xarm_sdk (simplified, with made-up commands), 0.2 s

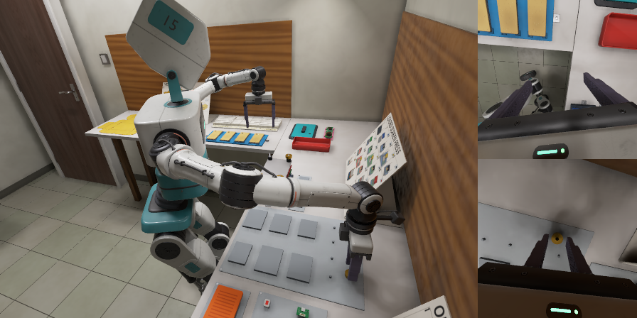R 534 -477 841, 0 0 -100, -34 -94 0, 42. L 410 309 980, 0 0 -100, 97 -22 0, 122. Base. Camera 226 -939 1516, 4 86 -50, 99 -10 -9
right.set_servo_cartesian([534.3, -477.0, 841.1, 179.9, -0.3, -20.0])
right.set_gripper_position(277)
left.set_servo_cartesian([410.2, 309.4, 979.8, 179.9, 0.1, 77.1])
left.set_gripper_position(808)
base.move(0.0, 0.0, 0.0)

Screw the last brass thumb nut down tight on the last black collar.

right.set_servo_cartesian([534.1, -476.1, 825.1, 179.9, -0.4, -20.8])
left.set_servo_cartesian([410.3, 309.5, 979.6, 179.9, 0.1, 77.1])
